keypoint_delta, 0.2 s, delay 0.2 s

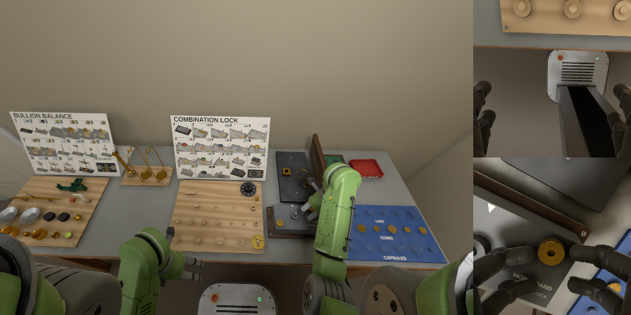R 298 726 288, 0 100 0, 90 0 44, 33, tips 18 -25 131, 18 25 131, -18 23 130, -18 -23 130. L -183 677 87, 0 100 0, 100 0 -2, 126, tips 18 74 147, 18 -74 147, -18 -74 147, -18 74 147. Base. Camera 797, 0 79 61, 100 0 0

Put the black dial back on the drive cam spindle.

R489469507506501496492501503t500500500i500499500m500500500r500500500 L500500500500500500500500500 B500500500
